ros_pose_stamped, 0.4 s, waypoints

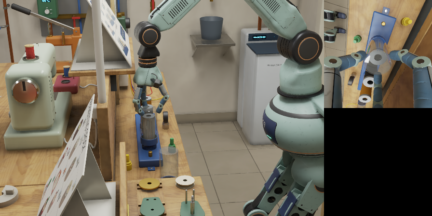R 518 107 142, 1 2 -100, 97 -26 1, 51, tips 0 -34 146, 29 17 146, -30 17 146. Base. Camera 603 1614 747, -8 -93 -37, -100 9 -2
pose: {position: {x: 0.5177, y: 0.1070, z: 0.1415}, orientation: {x: -0.794, y: -0.608, z: -0.010, w: 0.004}}
gripper: {position: 0.0514}
thumb: {thumb_x: 0.0000, thumb_y: -0.0337, thumb_z: 0.1457}
index: {index_x: 0.0289, index_y: 0.0165, index_z: 0.1457}
middle: {middle_x: -0.0298, middle_y: 0.0167, middle_z: 0.1458}
base: {forward: 0.0000, left: 0.0000, turn_left: 0.000}

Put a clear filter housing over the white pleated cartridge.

pose: {position: {x: 0.5182, y: 0.1078, z: 0.1374}, orientation: {x: -0.794, y: -0.608, z: -0.010, w: 0.004}}
gripper: {position: 0.0365}
thumb: {thumb_x: 0.0000, thumb_y: -0.0149, thumb_z: 0.1392}
index: {index_x: 0.0063, index_y: 0.0041, index_z: 0.1363}
middle: {middle_x: -0.0074, middle_y: 0.0022, middle_z: 0.1358}
base: {forward: -0.0001, left: 0.0001, turn_left: 0.000}
